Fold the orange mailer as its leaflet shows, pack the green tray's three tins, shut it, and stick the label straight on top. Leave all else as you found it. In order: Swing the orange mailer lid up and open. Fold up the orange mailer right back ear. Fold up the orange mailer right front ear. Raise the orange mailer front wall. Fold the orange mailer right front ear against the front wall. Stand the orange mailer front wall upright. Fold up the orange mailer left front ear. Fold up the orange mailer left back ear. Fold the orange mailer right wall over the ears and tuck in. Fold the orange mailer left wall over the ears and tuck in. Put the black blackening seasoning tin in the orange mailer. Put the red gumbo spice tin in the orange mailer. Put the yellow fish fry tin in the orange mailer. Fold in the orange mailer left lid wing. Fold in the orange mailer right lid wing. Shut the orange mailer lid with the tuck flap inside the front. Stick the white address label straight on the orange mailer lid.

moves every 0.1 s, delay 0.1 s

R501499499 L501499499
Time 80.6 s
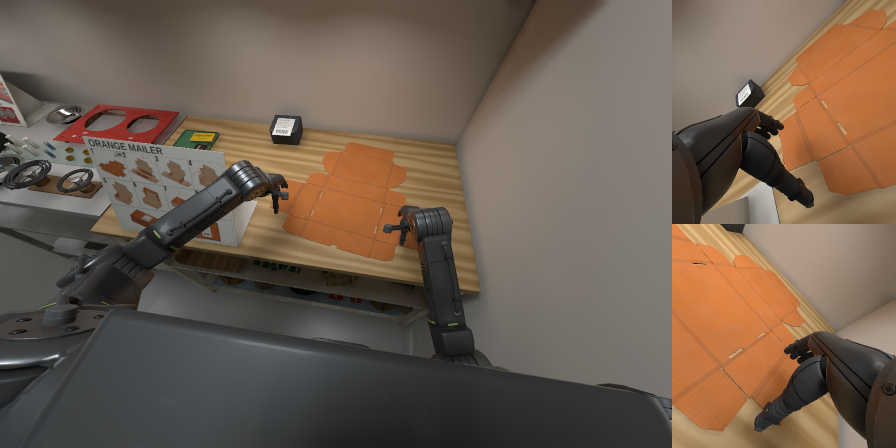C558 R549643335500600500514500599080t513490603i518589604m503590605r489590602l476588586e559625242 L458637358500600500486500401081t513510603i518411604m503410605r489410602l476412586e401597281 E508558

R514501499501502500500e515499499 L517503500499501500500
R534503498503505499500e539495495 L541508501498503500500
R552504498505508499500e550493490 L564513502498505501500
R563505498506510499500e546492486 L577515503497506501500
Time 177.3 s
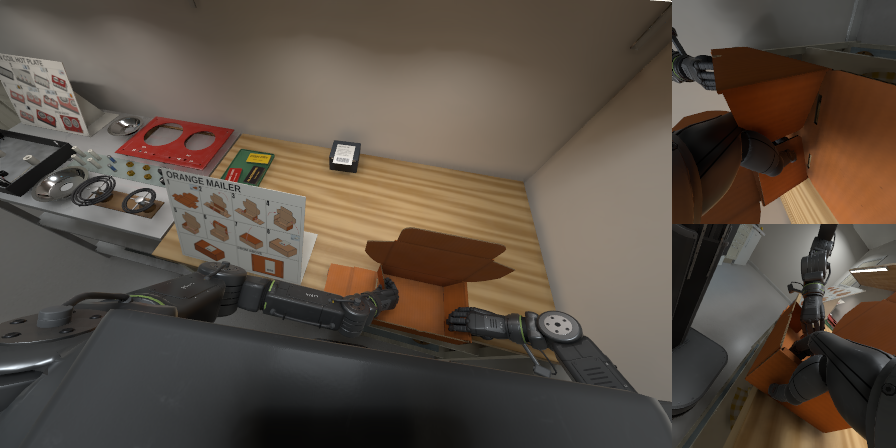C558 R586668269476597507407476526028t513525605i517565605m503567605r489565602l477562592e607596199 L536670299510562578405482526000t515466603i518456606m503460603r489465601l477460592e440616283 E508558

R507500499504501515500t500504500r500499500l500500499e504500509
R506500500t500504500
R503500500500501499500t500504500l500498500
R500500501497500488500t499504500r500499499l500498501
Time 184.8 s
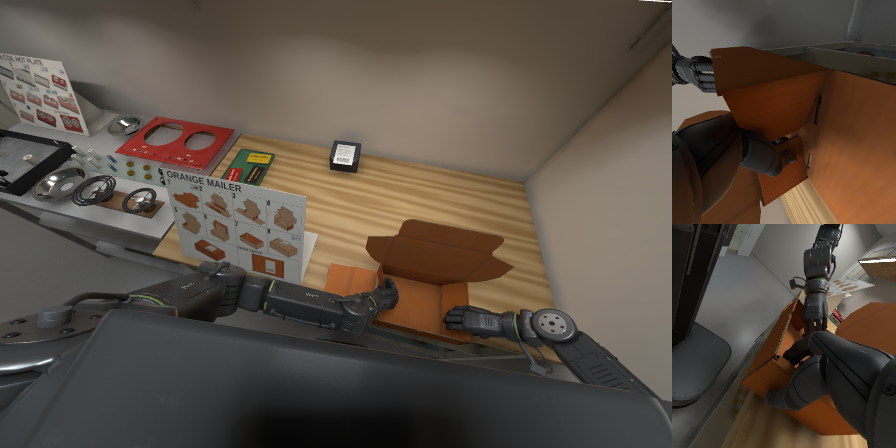C558 R584667269485599505405484528039t513516605i517566605m503568605r489566602l477562592e613590200 L536670299510562578405483526000t515466603i517456606m503460603r489465601l477460592e441616283 E508558

R511503497504500516500r500499500l499500500
R511503497504501516500l500501500
R508502498503501512500r500499499
R506502499502501505500t500501499i500492499
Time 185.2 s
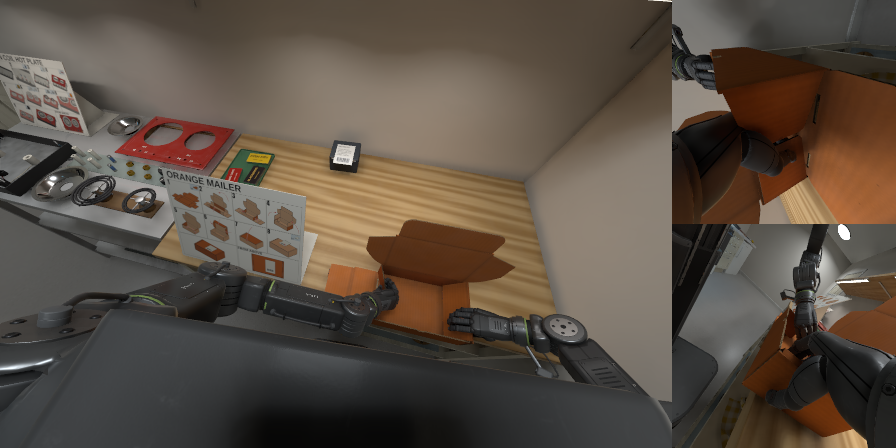C558 R586667268467594509410466527040t513516605i517568606m503569606r489569603l477565592e609595201 L536670299510562578405483526000t515466603i518456606m503460603r489464601l477460592e440616283 E508558

R502502500498500493500t500502499m500494499l500499500
R500502500494500482500t500503499i500491499l500499500
R499503500492500474500t500504500i500490499
R497503501492500473500t501507499i500488498m500491499r501498500e521473505
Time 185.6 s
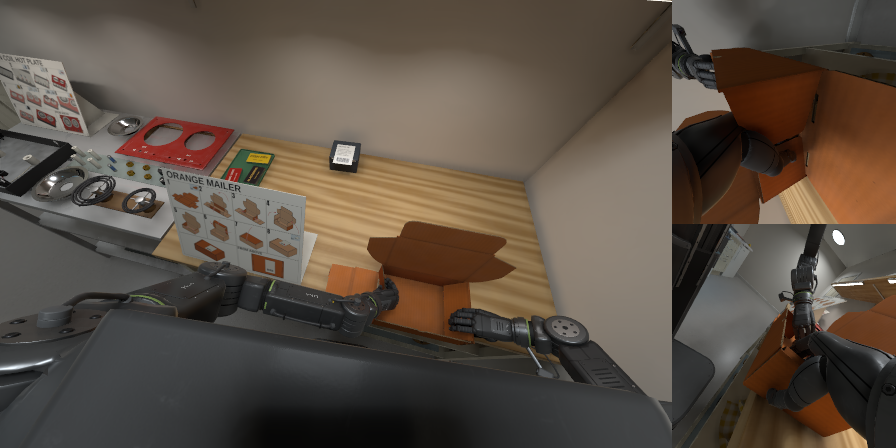C558 R586668268475597507407474528034t513518604i517565605m503566605r489568602l477565592e611592201 L536670299510562578405482526000t515466603i518456606m503460603r489464601l477460592e440616283 E508558

R497501502495500480500t501508498i500489498m500493499
R497500502t501509498i500490498m500493499r500498500
Rt500508498i500491499m500494499
R499500500500500498500t500508499i500491499m500495500r500498500
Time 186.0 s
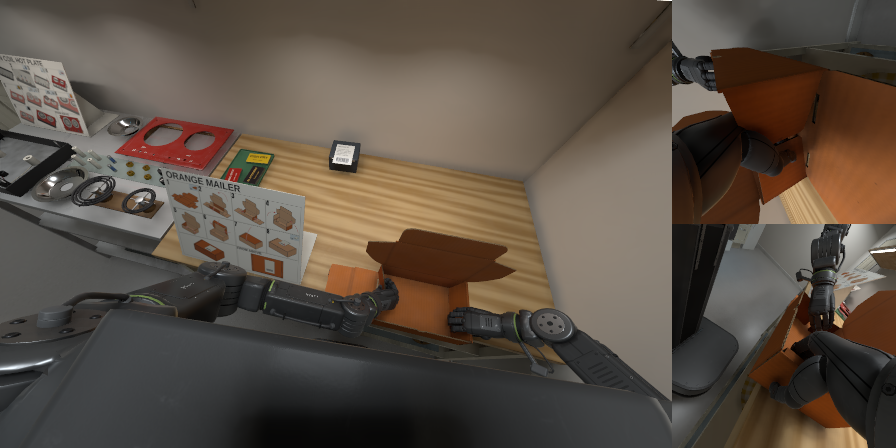C558 R586669269496600501404496528016t514527602i518555604m503557604r489566602l477565592e615587202 L536670299510562578405482526000t515466603i518456606m503460603r489464601l477460592e440616283 E508558

Rt500509498i500491499m500495500r500498500l500499500
Rt501511497i500491498m500495499r500498500
Rt501513496i499491498m500494499r500498500
Rt501514495i499491497m500495499r500498500l500499500
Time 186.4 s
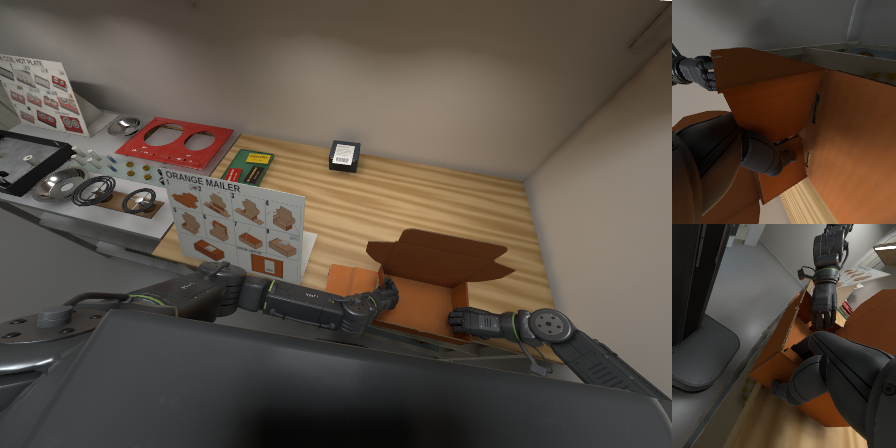C558 R586669269497600501404496528009t514529602i518550604m503552604r489564602l477564592e615587202 L536670299510562578405482526000t515466603i518456606m503460603r489464601l477460592e439616283 E508558

Rt502516494i500492497m500496499r500497500
R498499501t502517493i500491497m500496499
Rt502518492i500491497r500497500l500499500
Rt502519492i499490497m501495499r500497500
